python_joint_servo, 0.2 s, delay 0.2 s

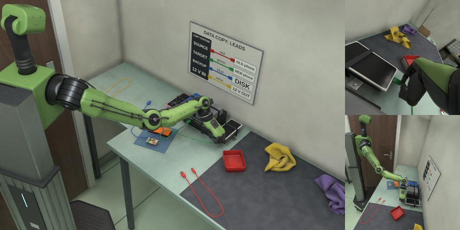R joints 35 43 43 -82 84, 452 -654 33, 3 3 -100, -35 -93 -4, 0, tips 15 38 106, 19 52 109, 7 45 64, -10 42 58. Torso joints 711. Base. Camera -841 -924 1305, 71 27 -65, 37 -93 1
arm.servo_j([0.604, 0.757, 0.756, -1.432, 1.469])
arm.gripper.move(0.000)
arm.move_thumb(0.015, 0.038, 0.106)
arm.move_index(0.019, 0.052, 0.109)
arm.move_middle(0.007, 0.045, 0.064)
arm.move_ring(-0.010, 0.042, 0.058)
torso.move(0.711)
base.move(0.000, 0.000, 0.000)

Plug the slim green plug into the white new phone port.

arm.servo_j([0.605, 0.758, 0.757, -1.431, 1.468])
arm.gripper.move(0.009)
arm.move_thumb(0.018, 0.029, 0.106)
arm.move_index(0.017, 0.064, 0.107)
arm.move_middle(0.006, 0.043, 0.074)
arm.move_ring(-0.010, 0.040, 0.066)
